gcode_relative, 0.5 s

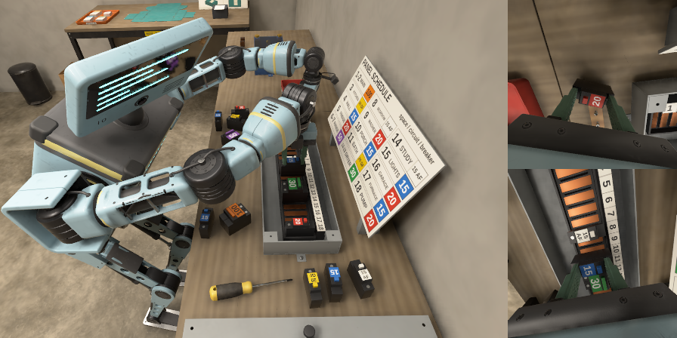R 579 76 972, 0 0 -100, 99 13 0, 43. L 629 460 921, 0 1 -100, -23 -97 -1, 54. Base. Camera 564 -608 1565, -11 72 -68, 99 13 -2

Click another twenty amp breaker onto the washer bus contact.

T1 G91 G1 X-0.2 Y0.8 Z-44.6 A-0.1 B0.2 C0.3 S32.1
T2 G91 G1 X-0.1 Y-0.2 Z-1.0
